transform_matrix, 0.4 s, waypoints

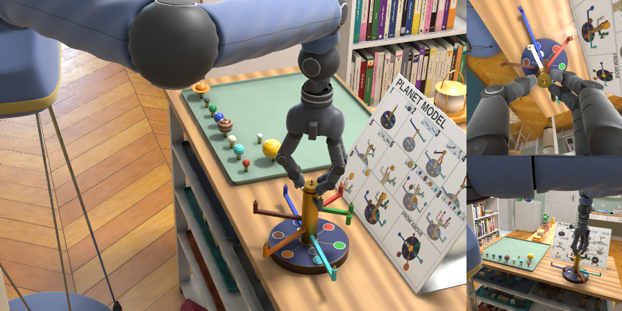R 657 -426 175, 0 0 -100, 92 -38 0, 21, tips 0 -25 177, 15 19 177, -15 19 178. Base. Camera 274 -1669 1047, 15 83 -53, 98 -18 -1
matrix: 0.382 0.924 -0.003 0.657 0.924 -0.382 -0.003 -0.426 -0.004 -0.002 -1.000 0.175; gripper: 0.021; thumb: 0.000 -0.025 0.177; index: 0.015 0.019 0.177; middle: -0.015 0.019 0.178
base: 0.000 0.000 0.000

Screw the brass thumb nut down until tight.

matrix: 0.426 0.905 -0.005 0.658 0.905 -0.426 -0.004 -0.427 -0.006 -0.003 -1.000 0.176; gripper: 0.026; thumb: 0.000 -0.028 0.177; index: 0.015 0.022 0.178; middle: -0.015 0.022 0.178
